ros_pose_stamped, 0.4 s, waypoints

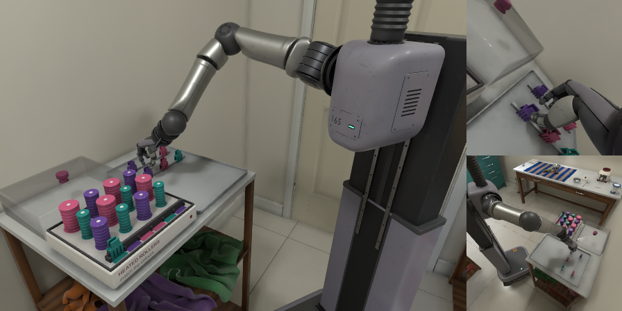R 482 -446 60, 7 -12 -99, 53 -83 14, 11, tips 13 22 104, 13 56 106, 5 37 62, -8 34 55. Base. Camera 610 445 521, -39 -80 -45, -90 44 1
pose: {position: {x: 0.4822, y: -0.4462, z: 0.0596}, orientation: {x: 0.958, y: 0.279, z: 0.019, w: 0.068}}
gripper: {position: 0.0114}
thumb: {thumb_x: 0.0128, thumb_y: 0.0223, thumb_z: 0.1043}
index: {index_x: 0.0126, index_y: 0.0560, index_z: 0.1056}
middle: {middle_x: 0.0055, middle_y: 0.0367, middle_z: 0.0623}
ring: {ring_x: -0.0082, ring_y: 0.0338, ring_z: 0.0552}
base: {forward: 0.0000, left: 0.0000, turn_left: 0.000}

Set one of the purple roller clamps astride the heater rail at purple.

pose: {position: {x: 0.4830, y: -0.4459, z: 0.0463}, orientation: {x: 0.958, y: 0.279, z: 0.019, w: 0.067}}
gripper: {position: 0.0014}
thumb: {thumb_x: 0.0129, thumb_y: 0.0289, thumb_z: 0.1043}
index: {index_x: 0.0133, index_y: 0.0467, index_z: 0.1058}
middle: {middle_x: 0.0054, middle_y: 0.0370, middle_z: 0.0618}
ring: {ring_x: -0.0083, ring_y: 0.0337, ring_z: 0.0551}
base: {forward: 0.0001, left: -0.0001, turn_left: 0.001}
